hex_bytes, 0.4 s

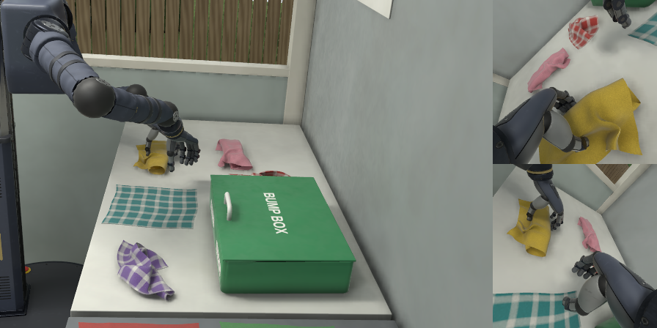R -153 748 1715, 0 100 0, 43 0 90, 52, tips 15 13 124, 21 80 126, 4 80 125, -13 81 121, -27 83 109. L -232 810 1929, -9 100 0, -99 -9 -8, 65, tips 15 -6 125, 21 -85 125, 4 -86 125, -12 -88 122, -28 -76 109. Base. Camera 832, 3 39 92, 100 -8 0

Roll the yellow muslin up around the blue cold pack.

8008008008008008007668008008008008008008008008008008008008008008008008008008008008008AE80181B80080086E80080186F801800898800800800800800800800
